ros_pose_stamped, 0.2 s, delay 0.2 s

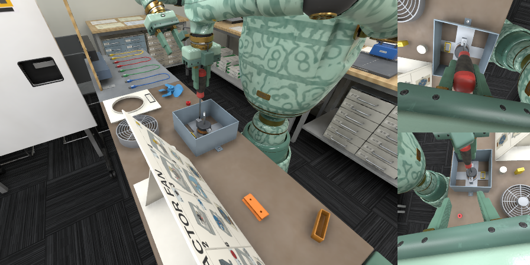R 356 -274 278, -4 64 -76, 100 5 -1, 50. L 372 -120 204, 1 0 -100, -97 23 -1, 29. Base. Camera 759 293 491, -50 -55 -67, -74 68 -1
right_pose: {position: {x: 0.3556, y: -0.2745, z: 0.2779}, orientation: {x: -0.647, y: -0.681, z: -0.234, w: 0.251}}
right_gripper: {position: 0.0499}
left_pose: {position: {x: 0.3725, y: -0.1196, z: 0.2038}, orientation: {x: -0.622, y: 0.783, z: -0.004, w: 0.003}}
left_gripper: {position: 0.0289}
base: {forward: 0.0000, left: 0.0000, turn_left: 0.000}

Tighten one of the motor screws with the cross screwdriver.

right_pose: {position: {x: 0.3561, y: -0.2748, z: 0.2778}, orientation: {x: -0.647, y: -0.681, z: -0.234, w: 0.251}}
left_pose: {position: {x: 0.3768, y: -0.1216, z: 0.1984}, orientation: {x: -0.444, y: 0.896, z: -0.003, w: 0.002}}
left_gripper: {position: 0.0194}
base: {forward: -0.0001, left: 0.0000, turn_left: 0.000}
